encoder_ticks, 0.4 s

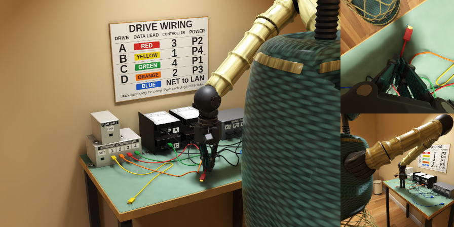R joints 121 26 46 131 -87 -53 -35, 522 -58 38, 3 -4 -100, 78 62 0, 3. Torso joints 597. Base. Camera -493 692 619, 82 -49 -30, -52 -85 -3
3423,2344,2574,3537,1058,1441,1647,3,597,0,0,2048

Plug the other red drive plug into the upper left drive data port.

3417,2341,2567,3537,1047,1447,1646,0,597,0,0,2048
